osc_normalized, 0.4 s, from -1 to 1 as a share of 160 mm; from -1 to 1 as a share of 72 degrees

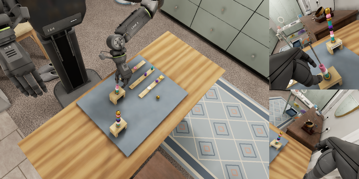R 499 -219 447, 0 0 -100, 100 0 0, 81, tips 13 -10 103, 18 89 104, 3 90 105, -11 90 102, -24 88 86. L 499 71 140, 5 -30 -95, -99 -15 0, 13, tips 13 -21 105, 13 -58 105, 6 -36 62, -8 -34 55, -18 -33 50. Base. Camera 873 -192 892, -36 35 -87, 61 79 7

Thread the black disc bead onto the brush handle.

[-0.002, 0.004, 0.002, 0.000, 0.000, 0.000, -1.00, 0.000, 0.000, 0.000, 0.000, 0.000, 0.000, 0.000, 0.000, 0.000, 0.000, 0.000, 0.000, 0.000, 0.000, 0.000, -0.344, 0.289, -0.264, 0.000, 0.000, 0.000, 0.58, 0.000, 0.000, 0.000, 0.000, 0.000, 0.000, 0.000, 0.000, 0.000, 0.000, 0.000, 0.000, 0.000, 0.000, 0.000, 0.000, 0.000, 0.000]
